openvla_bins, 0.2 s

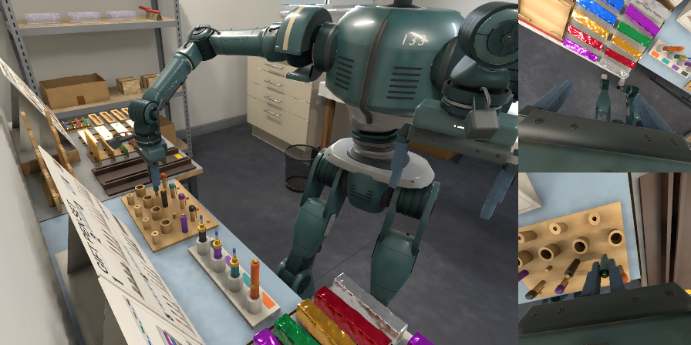R -305 22 961, -3 86 50, -59 -42 69, 15. L 254 28 465, -2 86 51, -80 -32 51, 110. Base. Camera 1355, 2 -86 -51

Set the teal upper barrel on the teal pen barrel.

138 109 102 128 128 128 0 128 128 128 128 128 128 255 128 128 128
